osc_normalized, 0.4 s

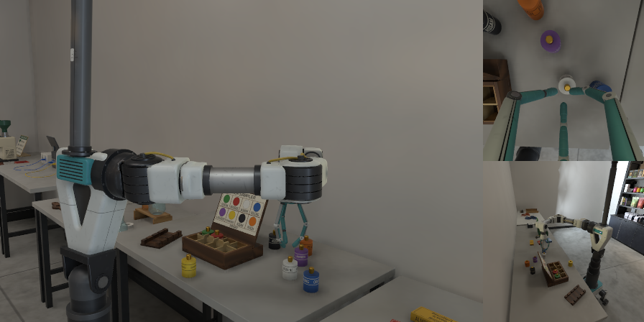R 522 -362 120, 0 0 -100, -66 -75 0, 28, tips 0 -21 200, 17 10 200, -17 10 199. Base. Camera -657 -987 610, 81 56 -16, 57 -82 1

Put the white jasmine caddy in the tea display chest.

[-0.001, -0.006, -0.099, 0.008, 0.000, 0.002, 0.68, 0.000, 0.000, 0.000, 0.000, 0.000, 0.000, 0.000, 0.000, 0.000, 0.000, 0.000, 0.000]
